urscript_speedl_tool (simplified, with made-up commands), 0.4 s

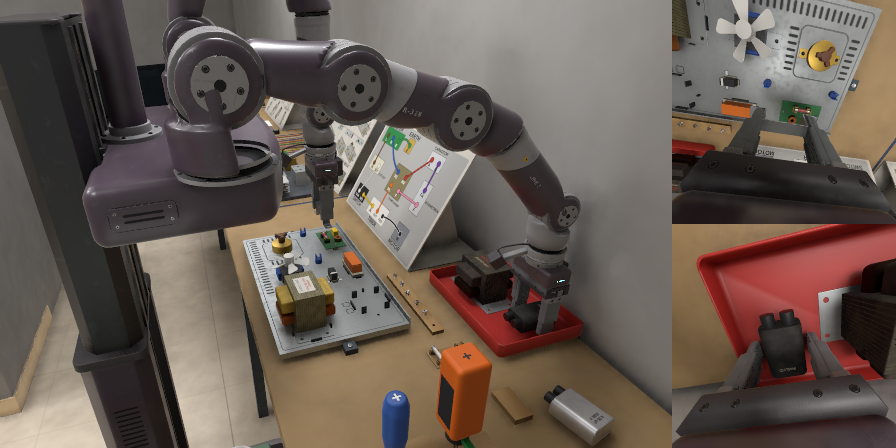R 352 564 718, 0 100 0, -31 0 95, 62. L -43 452 978, 0 100 0, -31 0 95, 56. Base. Camera 568, -1 45 89, 100 3 0

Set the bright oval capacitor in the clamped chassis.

right: speedl(in_tool([0.002, -0.005, -0.094, 0.00, 0.00, 0.03]), a=5)
right: rq_move(86)
left: speedl(in_tool([0.000, 0.000, 0.000, 0.00, 0.00, 0.00]), a=5)
left: rq_move(128)
set_base([0.000, 0.000, 0.000])
